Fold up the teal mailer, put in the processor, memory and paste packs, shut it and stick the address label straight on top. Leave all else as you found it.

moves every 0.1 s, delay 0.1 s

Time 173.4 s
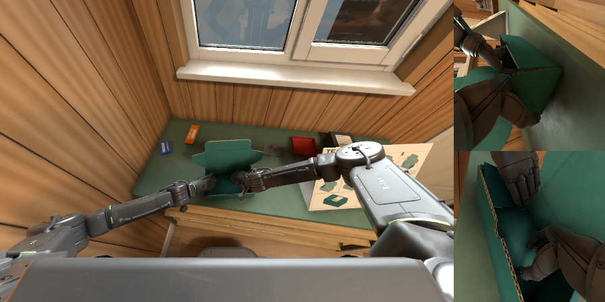C554 R511671328503600495437506578040t512514604i518566605m503566605r490565602l477567592e582578302 L474666331486572568401493487035t513479603i518430605m503434606r490439602l477437592e400602263 E500554

L497503500504499501500m500505499
L497503500503500500500
Rm499507503 L497502501502501499500
L497502501501502498500i500505500
Ri500499501 L497502501500503497500t500498500m501506499
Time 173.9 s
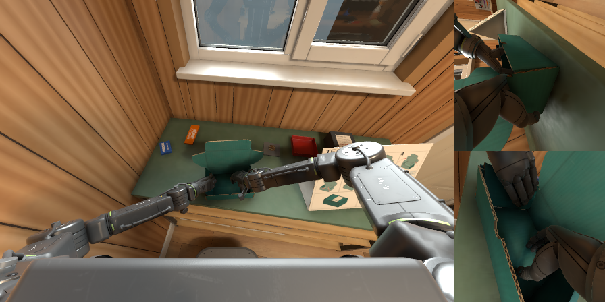C554 R511671328503600495437506578039t512514604i517565606m503565605r490565602l477567592e582578302 L474666331486569571401494487034t513478603i517430605m503434606r490439602l477437592e401603261 E500554

Rm500507502 L497501501500504496500t501497500i500506500
L497501501500504496500t501496500i500507500m500507499r500502499
Ri501500500 L497501500500504496500t501496499
Rm500508502 L497500500500504496500t500493498i500510499m500509498l500503500
L497500500500504497500t500493498i500511499m501510498r500501500l500504500
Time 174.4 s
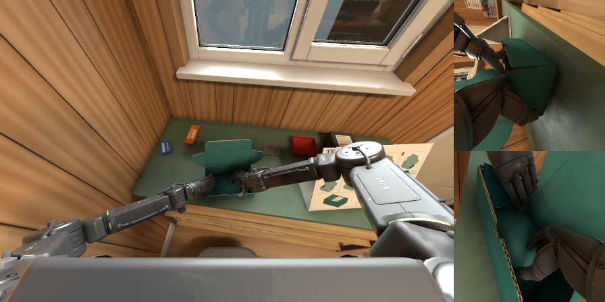C554 R511671328503600495437506578039t512514604i518565606m503565605r490565602l477567592e582578302 L474666331494569572400499492028t514474603i517431606m503435606r489440602l477437592e399602261 E500554

L497500500500503497500t500494498i500511498m501510498r500501500
Lt500494499i500512499m501510498r500501500l500502500
Lt501495498i500513498m500511497r500501500l500502500
Lt501494498m500511497r500502500
Lt501492497i499514498m500512497l500502500
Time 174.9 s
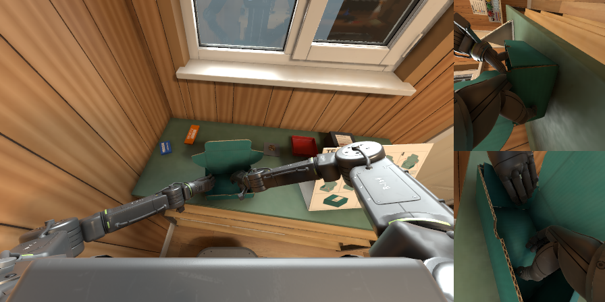C554 R511671328503600495437506578039t512514604i518565605m504565605r490565602l477567592e582578301 L474666331498569572400502495018t514467601i518434605m503438606r490441602l477442592e398601261 E500554

Lt501492497r500502500
Rm499508502 Lt501490496i499515497m500512496r500502500l500502500
Lt501489496r500502500
Lt501487495i500516497m501513496r500503500
L496502500t502486494i500517496m501514496r500503499l500501500
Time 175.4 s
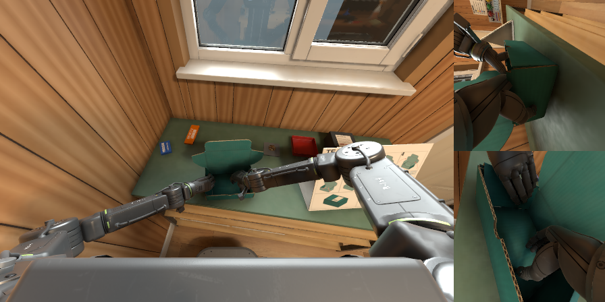C554 R511671328503600495437506578039t512514604i518565605m503565605r490565602l477567592e582578301 L474666331498569572400502495016t513466601i517436605m503439606r489443602l477444592e398601261 E500554

L496503500t502485493i500518496r500504499
L496505500500499501500t502484493m500515496l500501500
L496506500500497503500t503484492m501514495
Ri500499500 L497507500500495504500t503483492i499517496m501514495
L498507500500494506500t504481490i499519495m501516494r501504499l500502500
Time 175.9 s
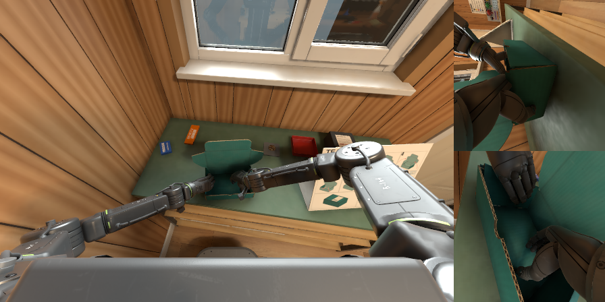C554 R511671328503600495437506578039t512514604i518566605m503566605r490565602l477567592e581578302 L474667332495569572400500493012t512465601i518439605m504441606r489444602l477445592e399602261 E500554

L500508500500494506500t505480490
L500508501500494507500t506479489m500515495r501504499l500502500
Ri500499501 L500507501500495505500
Lt507479489m500514495r500504499l500503499
L500506501
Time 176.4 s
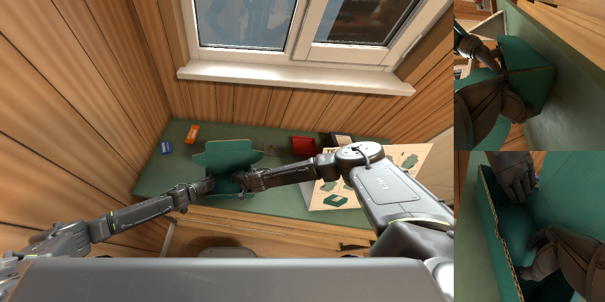C554 R512671329503600495437506578039t512514604i517566605m503566605r490565602l477567592e582578302 L474667332486569571401493486007t510464601i517444605m503445606r490446601l477448592e402604261 E500554

Lt508478488m501513495
hold
hold
L498503501500501499500t509477487l500501500
Ri501498500 L498501501500502498500
Rm501507502 L497500501500504496500
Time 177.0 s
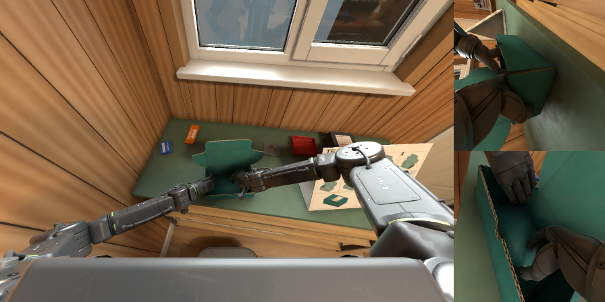C554 R512671328503600495437506578039t512514604i517566605m503566605r490565602l477567592e582578302 L474667332486569571401493487007t511464601i517445605m503445606r489446601l476448592e402604261 E500554

L497499501501505495500
Ri501498501m500507503 L497499501501506494500
L497499500501506494500
L497499500501505494500
L497500500501504495500
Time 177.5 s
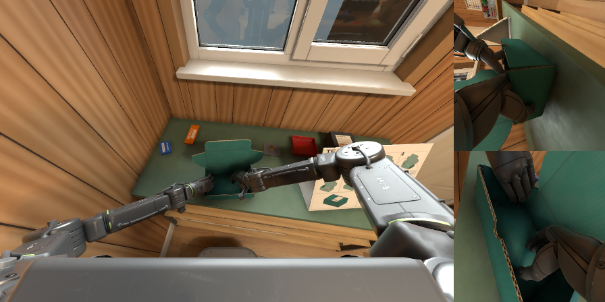C554 R511671328503600495437506578039t512514604i518565606m504565605r490565602l477567592e582578302 L474667331495570572400500494006t513464601i517445605m503446606r489446601l477448592e399601261 E500554

hold
Ri500499500
hold
Rm499508502
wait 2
L498502500502500501500
L498504500503498502500
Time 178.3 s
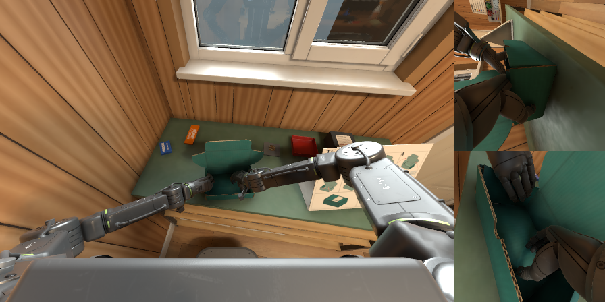C554 R511671328503600495437506578039t512514604i518565605m503565605r490565602l477567592e582578302 L474667331497570572400502495006t513464601i517445605m503446606r489446601l477448592e399601261 E500554

L499506500504496504500
Rm499508502 L500507500504495505500
L500509500505494506500
L501509500505494506500t508478487l500502500
L500509500505495504500t504479489i500514495m501513495l501503500
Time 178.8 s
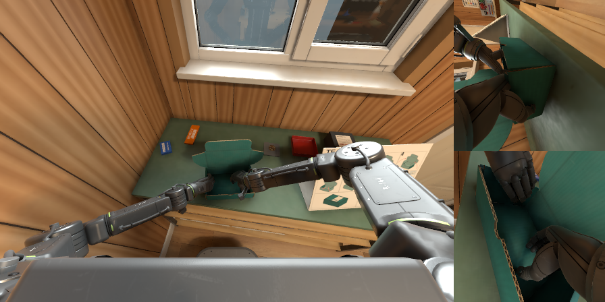C554 R512671328503600495437506578039t512514604i517565605m503565605r490565602l477567592e582578302 L474667332490568573401496490005t512464601i517446604m503446606r489446601l476448592e401604260 E500554

L500509500
hold
Rm500508502 L499508501503499501500
hold
L499508501
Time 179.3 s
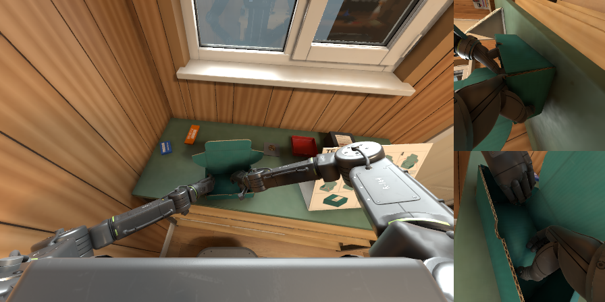C554 R511671329503600495437506578039t512514604i517566605m503566605r490565602l477567592e582578302 L474667332484566573401493485004t511464601i518448604m503448606r489447601l476449592e403606258 E500554

hold
hold
L499509501502501500500t505483492i499509497m500510496r500502500
L498509501502502499500t504487494i499507498m500508496r500501500l501501499
Ri501497500m500507502 L498510501503503498500t504489496i499505499m501507497
L498510501503504497500t504491497i500504499
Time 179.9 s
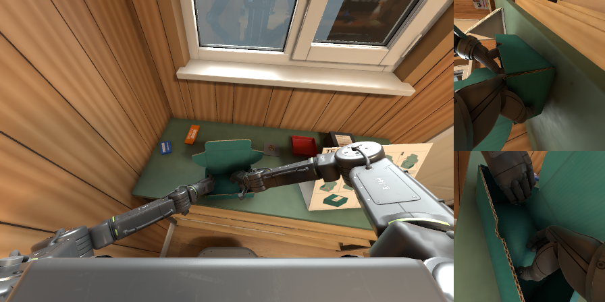C554 R512671329503600495437506578040t512514604i518566605m503566605r490565602l477567592e582578302 L474668332485566573401494486005t510465601i517448604m503448606r489447601l476449592e403606258 E500554

Rm500507503 L498511501503504497500t504492497i500503499
Rm500506503 L497511501503504498500t504492497i500502499m500505498
Ri500496501 L497511502t504492497i500501499
L497511502504503499500l500499500
Lt504492498
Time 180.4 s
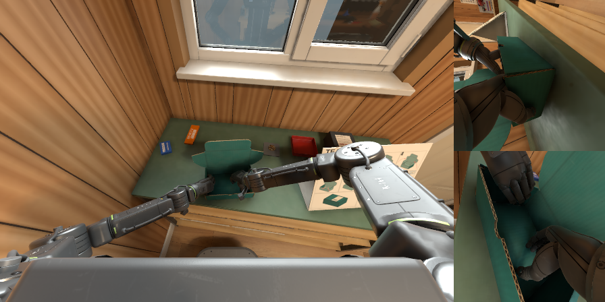C554 R511671329503600495437505578039t512514604i518566606m504566606r490565602l477567592e581578302 L474668332489568573401496488006t510468602i517449603m503450605r489448601l477449591e402605259 E500554

Lt504492498
Ri500496500 Lt504491497i500501500m500505498
hold
Ri500496499 L496509502
Rm500506502
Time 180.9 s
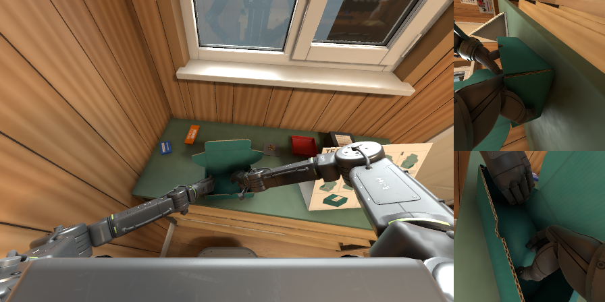C554 R511671329503600495437505578039t512514604i518565605m504566605r490565602l477567592e581578302 L475668331489568572401496488006t510469603i517450603m503450605r489448601l477449591e402605259 E500554

Lt503493498m500503499
Lt501498500m500501500
L496510502t500501500i500499500m500499500r500499500
Lt500501500i500498500m500499500r500498500l500498500
Lt500502499i500497500m500498499r500497500l500497500
Ri500495500m499505502 Lt500502500i500497501m500497500r500497500l500497500
Lt501507500i500494501m500493500r500494500l500493500
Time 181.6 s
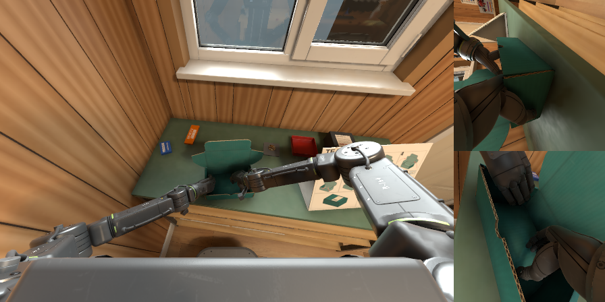C554 R511671329503600495437506578039t512514604i518566605m504566605r490565602l477567592e581578302 L475669331489569572401496489012t509472603i517447604m503448605r489445601l477446591e402605260 E500554

Lt502513501i500487501m500487500r500489501l500489500
Lt502512501r500492501l500489500
Lt502508501i500494501r500495500
hold
Lm501499500r500499500
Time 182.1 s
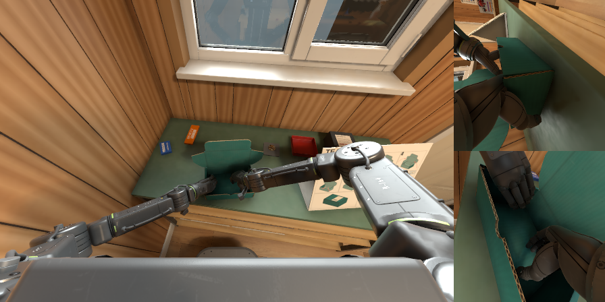C554 R511671329503600495437506578039t512514604i518566605m503566605r490565602l477567592e581578302 L475669331489569571401496489039t512486604i517435606m503435605r489434602l477433591e402605260 E500554

hold
Lt500501500
Li501500500
Ri500494500
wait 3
Rm500505502
hold
hold
L495506503
L495503502506502499500
Rm500504502 L494498503505503499500
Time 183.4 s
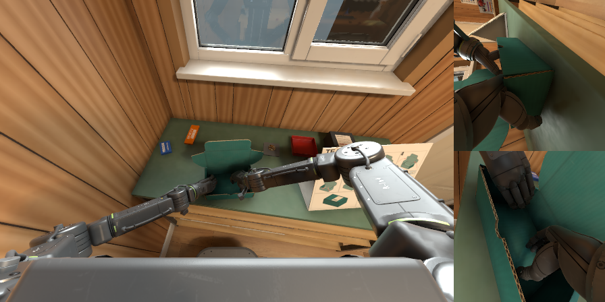C554 R511671328503600495437506578039t512514604i518565605m503565605r490565602l477567592e581578302 L474669331489569572401496489039t512487604i518435606m504435605r489434602l477433591e401605260 E500554

L494494503504504498500
L495489502502504497500
Rm499505502 L496484499499503496500
Rm499506502 L500476496495499497500
L502468494492494499500
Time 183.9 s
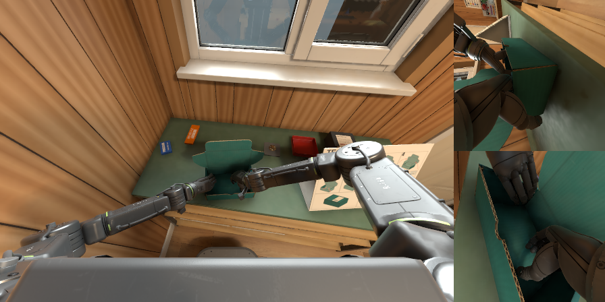C554 R512671328503600495437506578037t512514604i517563605m503563605r490565602l477567592e582578301 L474664331492570571400499491039t512487604i518435606m504435605r489434602l477433591e399601260 E500554

Rm500507502 L502464492491490498500
Ri500497500m500508502 L500464492493488495500
L498469492496487489500
Ri500498500m500508502 L497474493499488485500
Rm500508502 L496478495502488482500
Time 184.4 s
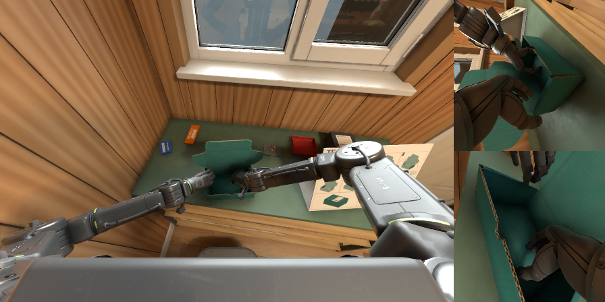C554 R512671328503600495437506578038t512514604i517564605m503564605r490565602l477567592e582578301 L474652328489576564403505477039t512487604i518435606m504435605r489434602l477433591e395598260 E500554

Rm500508502 L495480495503488481500
Rm500508502 L495481495504488481500
Rm500509502 L495482495504489481500
L496487497503492486500
Ri501498500 L498493498
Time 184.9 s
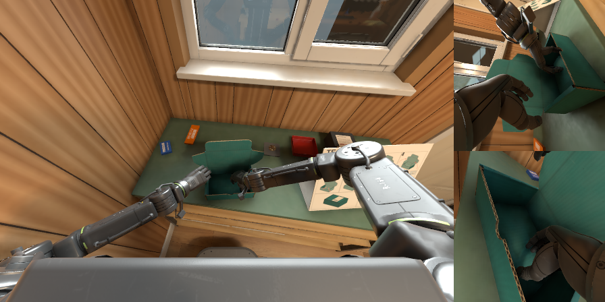C554 R512671328503600495437506578038t512514604i517564605m503564605r490565602l477567592e582578302 L472644326498576565412529463039t512487604i518435606m504435605r489434602l477433591e394600248 E500554

hold
hold
Ri500498501m500509503
hold
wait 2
Le505506493
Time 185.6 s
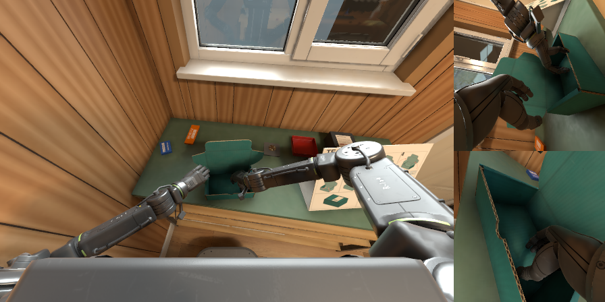C554 R512671328503600495437506578039t512514604i518565605m503565605r490565602l477567592e582578302 L472643326500575566414534461039t512487604i518435606m504435605r489434602l477433591e394601244 E500554

Le508509488
hold
Rm500510502
hold
Ri500499500
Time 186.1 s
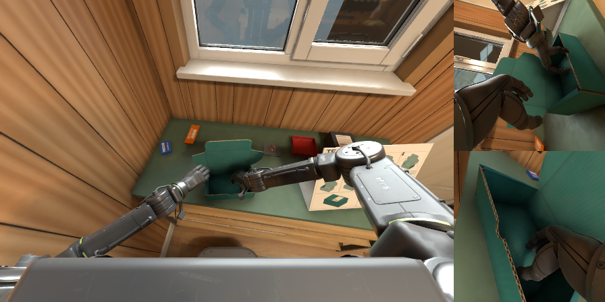C554 R512671328503600495437506578038t512514604i518565605m503565605r490565602l477567592e582578302 L472642326500575566414534461039t512487604i518435606m504435605r489434602l477433591e396603241 E500554

hold
hold
L495498502495495498500
Rm500510503 L490497503489489495500
L486495504485485493500
L485495505483483492500
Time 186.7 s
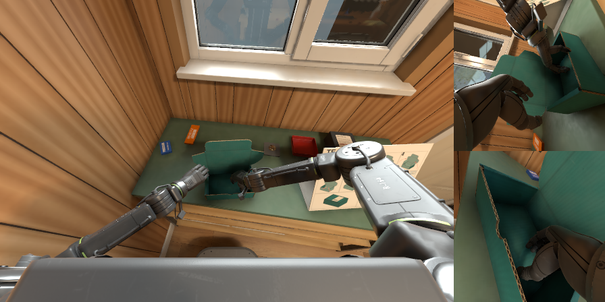C554 R512671328503600495437506578039t512514604i518565605m503565605r490565602l477567592e582578302 L470642326498579561418534454039t512487604i518435606m504435605r489434602l477433591e396603241 E500554

L484495505483483492500
L484495505482483491500
Ri501499501 L484495505482483491500
L483495505482483492500
L483495505482483492500
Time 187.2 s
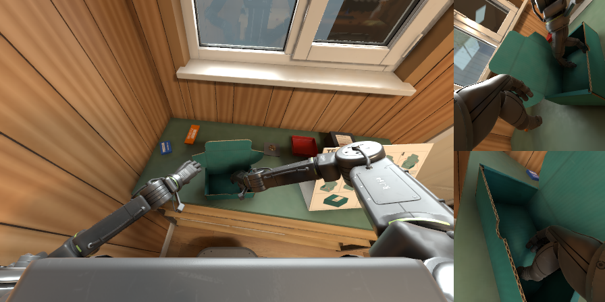C554 R512671328503600495437506578039t512514604i518565605m503565605r490565602l477567592e582578302 L463641327496592540436528429039t512487604i518435606m504435605r489434602l477433591e395602243 E500554

Ri500499501 L483495506483483492500
L483495508483482492500
L484495511483481493500
L485493518484480494500
L487493524485479496500
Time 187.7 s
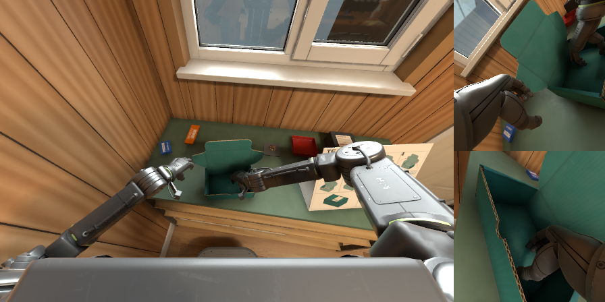C554 R512671328503600495437506578039t512514604i518565606m503565606r490565602l477567592e582578302 L457639329500598519455517412039t512487604i518435606m504435605r489434602l477433591e395602246 E500554

L488491532486478498500
Ri500499500 L491491537487478500500
L499496538489478501500
Rm500511502 L510502535491480502500e533507541
L522512521494486502500e528505532
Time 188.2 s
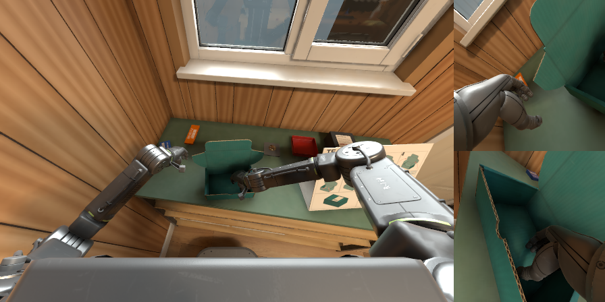C554 R512671328503600495437506578038t512514604i518565606m503565605r490565602l477567592e582578302 L453636341501600498487499401039t512487604i518435606m504435605r489434602l477433591e406606262 E500554

L530518504e523507517
Ri501500500 L527518485e512509498
L521513471502499500500
Rm500511502 L515509463505500500500
L515507460508500499500
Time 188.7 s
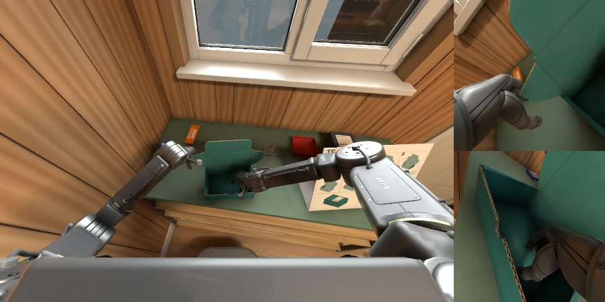C554 R512671328503600495437506578039t512514604i518565605m504565605r490565602l477567592e582578301 L462642339499600496496495400039t512487604i518435606m504435605r489434602l477433591e410609262 E500554

L520506462511500499500
L528503467515500499500e511515463
L535500478518501499500i500504499e520517468
L540497491521501499500e526517476
Ri500500501 L540497504522501499500e529515486
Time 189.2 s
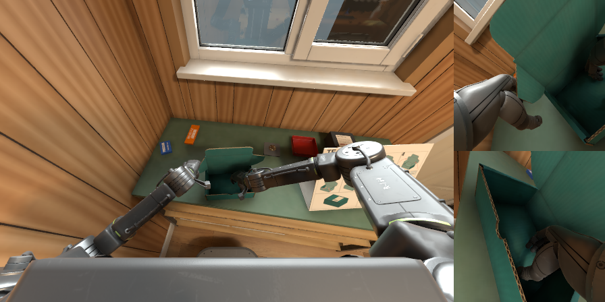C554 R512671328503600495438506578039t512514604i518565605m504565605r490565602l477567592e582578302 L470644328500599511497511401040t512487604i517434605m504435605r489434602l477433591e413613251 E500554

L538498515522500499500i501501500e530513495
L534500524520501500500
Rm500511502 L528503531516501500500
L520504535511501500500i501499501
L512504532i501498501
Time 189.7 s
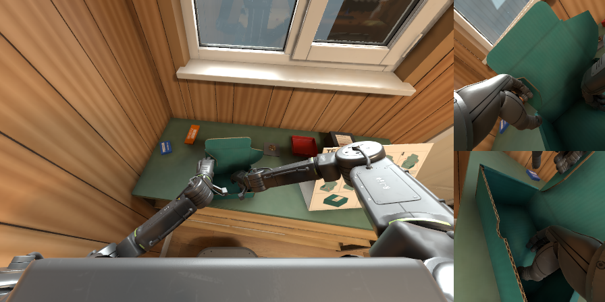C554 R512671328503600495437506578039t512514604i518566605m503566605r490565602l477567592e582578302 L484643336501592539497539408038t512487604i518437605m503435605r489434602l477433591e425619250 E500554

L504502514500500500500i500498500m500499501
L499499494496500500500m500498501
L496497478494500500500m500497501
L493497470493500500500e486498486
L488496467490500500500
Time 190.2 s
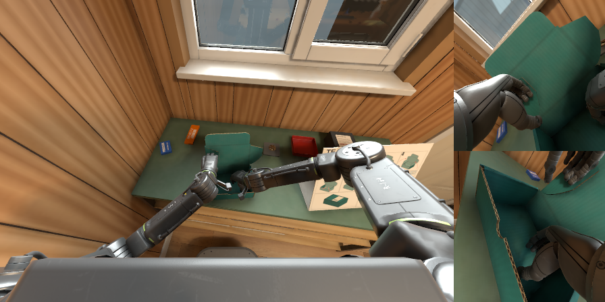C554 R512671328503600495437506578039t512514604i518566605m503566605r490565602l477567592e582578302 L485643337501592538497538408039t512487604i518435605m503436605r489434602l477433591e425619250 E500554

Rm500510502 L484496464488501500500m500498500
Ri500499500 L480494462488504501500m500500499
Rm499509503 L479491461491507501500m500501500
L480488463496511501500
Ri500499501 L483486468500514500500
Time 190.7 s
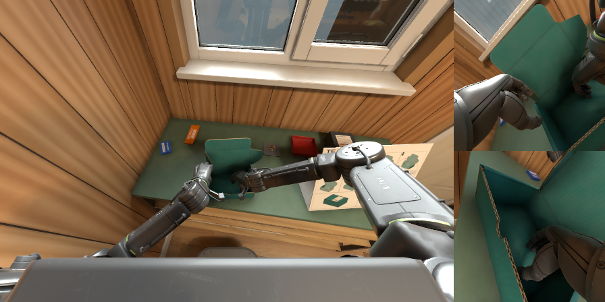C554 R512671328503600495437506578039t512514604i518565605m503566605r490565602l477567592e582578302 L479641323502597526492526404040t512487604i518435605m503434605r489434602l477433591e415615243 E500554

Ri500499501 L489489478502511500500
L495493488501507500500
hold
hold
Rm500509502
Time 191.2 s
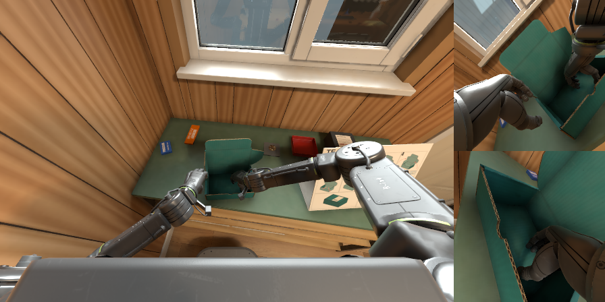C554 R512671328503600495437506578039t512514604i517565606m503565605r490565602l477567592e582578302 L476637316505596527481527406039t512487604i518435605m503435605r489434602l477433591e407611240 E500554

hold
R502508498i501499500 L501502501500501500500
R502499498 L509507505497506501500
R502487498m500509502 L519513510494512502500
R502473498500500500500e509479505 L528517513492517503500
R502459498503500502500i499500500m500502501 L533519514491520504500
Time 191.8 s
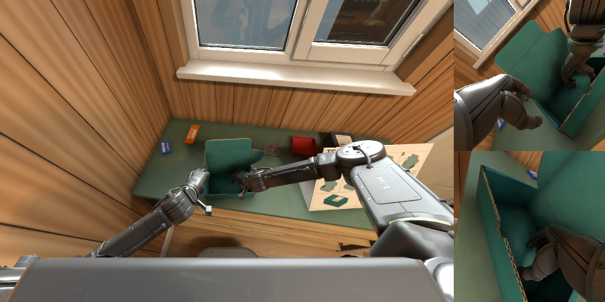C554 R512670327504600494437507578041t512514604i518565606m503570607r490565602l477567592e582577302 L478639316505597524476525406039t512487604i518435605m503435605r489434602l477433591e408612242 E500554

R503447496506500505500m500494499 L534523514490520504500
R507441496509501507500i500501500m500492498 L533528514489520504500
R521445500509504507500m500494498e540475483 L526539514487515505500
R536453504508507506500 L517548513486510506500
R550465508505511504500 L509551511486505507500
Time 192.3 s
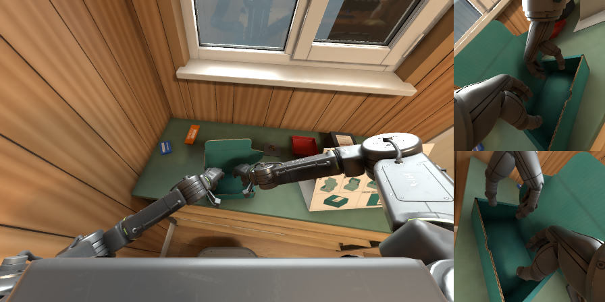C554 R516650327497600503439496579039t512514604i518565606m503566605r490565602l477567592e597566297 L491652322503600507451507413039t512487604i518435605m503435605r489434602l477433591e416613259 E500554

R559475510503513503500 L505548508488503507500
R562481511502514502500 L502539505491501505500
R562485510502513501500e536483464 L500531502
R554488509502512500500 L499523501
R543490507501509500500 L499518500e505501503
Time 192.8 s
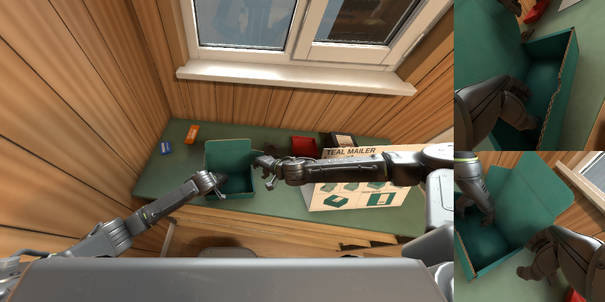C554 R538640331495600508454490588039t512514604i518565606m503566605r490565602l477567592e612559283 L492668324495600493448491415039t512487604i518435605m503435605r489434602l477433591e422614263 E500554

R527494505501506500500 L499514500
R514497502 L499512500500500500500
hold
R501500500 L498510498
Li500498501m500497501
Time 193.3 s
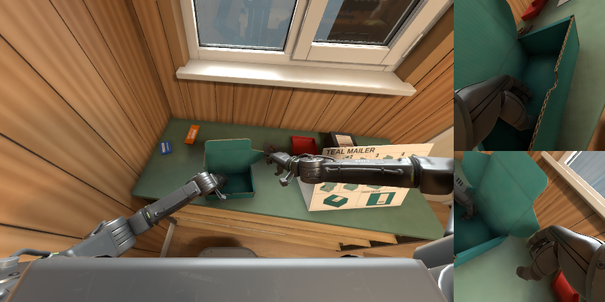C554 R547639334495599510460489591039t512514604i518565606m503566605r490565602l477567592e616557280 L492672326496600494448493415037t512487604i518437604m503437604r489434602l477433591e422614264 E500554

L498509497i500497501m500496501
Li500496502m500495501
Lm500494502
Li500495502m500494502
Li500494502m500494502
Li500493502
R500499501
Li500492501m500494501
hold
Li500491501
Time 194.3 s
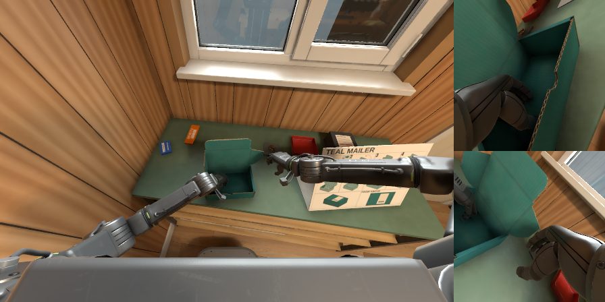C554 R547638334495599510460489591039t512514604i518565606m503566605r490565602l477567592e616557280 L493671326497600494448494415038t512487604i517437605m503435605r489434602l477433591e422614264 E500554

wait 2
R500497515497505499500 Li501490500
R501494530494510498500
R502491546490515497500
R500491552489517496500e469482540 Li501490501m500497502
R489499543490516497500e465490540 Li501489501
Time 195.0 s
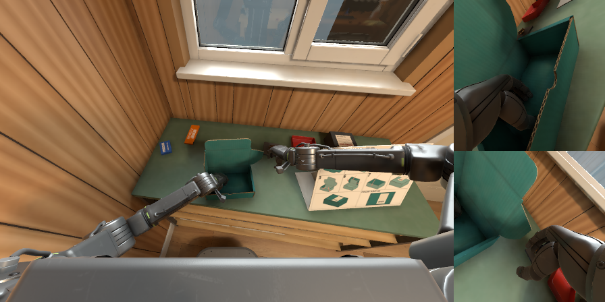C554 R548637343498600503469496595039t512514604i518565606m503566605r490565602l477567592e612555285 L493671326497600494448494415039t512487604i517437605m504434605r489434602l477433591e422614264 E500554

R478509527493512497500e465500535 Lm500497502
R471516506e473510524 Lm500497502
R472518489e483515513 Li501488501
R481514474501501500500e496515501
R489509465503501501500 Li500487501
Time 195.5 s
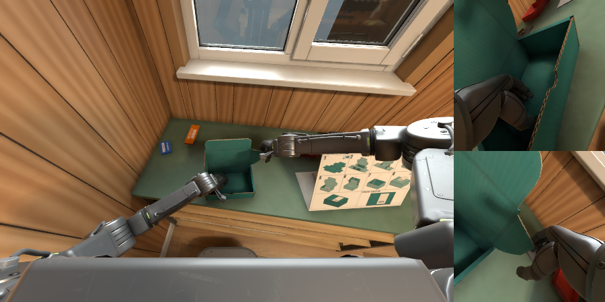C554 R540641349501600495482505598039t512514604i518565606m503566605r490565602l477567592e601555297 L493671326497600494448494415039t512487604i518437605m504434605r489434602l477433591e423614264 E500554

R492506461506500501500 Lm499498503
R489506460509500502500 Li500486501
R482504464512500502500
R473501469516500503500i500497499
R466498480519500504500i500496499e488528501 Lm500498502
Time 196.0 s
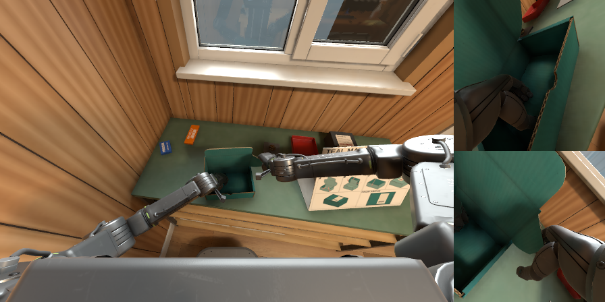C554 R535643335499600506483494598041t513514604i517568606m503566605r490565602l477567592e603562293 L493671326497600495448494415039t512487604i517435606m503435606r489434602l477433591e422614264 E500554

R461496492521499505500i501496500 Li501487500
R460497504521499504500
R461498513521499504500
R466502521518499503500
R471503528514499502500e472516512
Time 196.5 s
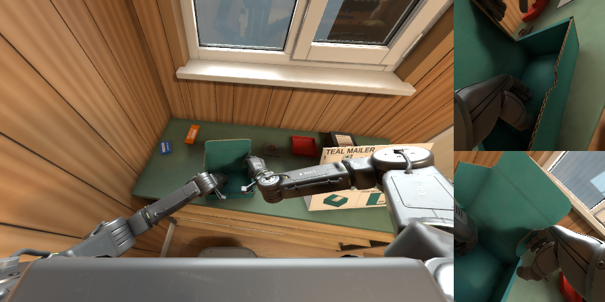C554 R520642336493594534484465592038t513514604i517562605m503566605r490565602l477567592e595575296 L493671326497600495448494415040t512487604i518434606m503434606r489434602l477433591e422614264 E500554

R478505531509500501500i501502500e475509512
R485505528e481503511
R494502512500500500500i500502500 Lm500499501
R502499493496500500500m501502500 Li501489500
R507496479494500499500
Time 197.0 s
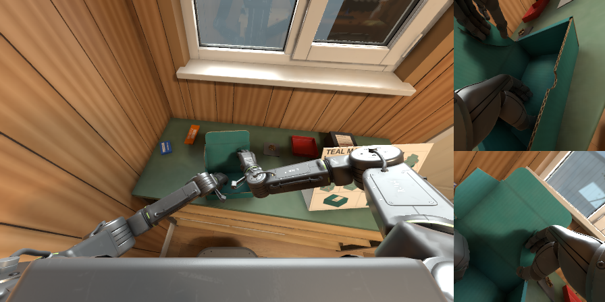C554 R515643343492591540484459590038t513514604i518565605m503563605r490565602l477567592e589577299 L493671326497600495448494415040t512487604i518434606m503434606r489434602l477433591e423614264 E500554

R511495471493500499500m501503501 Li501490500
R515495468490500498500e519490492
R520495466488499498500e523486490 Lm499500501
R524493464488496498500e529481487 Li500491500
R527490463491493498500i499500500m499499499e534480481
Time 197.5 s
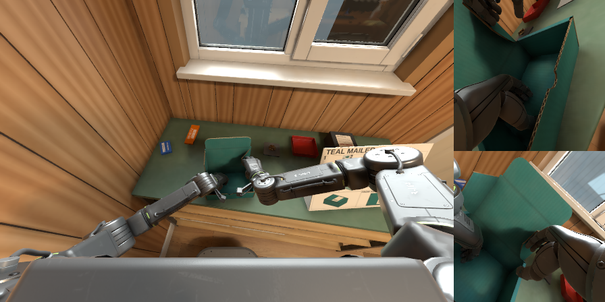C554 R521641331494596529482471594039t513514604i518565605m504566606r490565602l477567592e596573295 L493671326497600495448494415040t512487604i518434605m503434605r489434602l477433591e423614264 E500554

R525488465496489499500e536481476 Li500491500
R521487469500486500500e534482474 Lm500500501
R513490478 Li501492500
R507494488501493500500i501500500
Lm500501501
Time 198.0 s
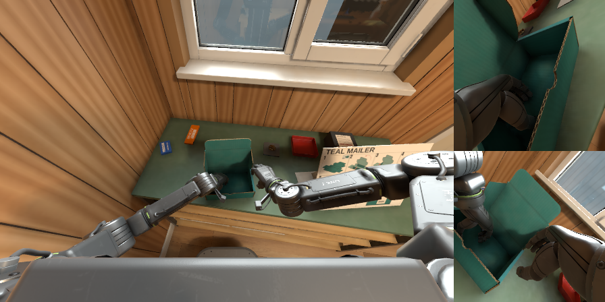C554 R528637320491596526469472591039t513514604i517565605m503565605r490565602l477567592e607567287 L493671326497600495448494415040t512487604i518434605m503434605r489434602l477433591e422614264 E500554

hold
Li501493501
hold
R499498501501500500500t500502500i500497500m500498500r500498500l500497500
R496487506504502501500t500504500m500499500r500497500
R492473512508504503500t501515498i499492499m500496500
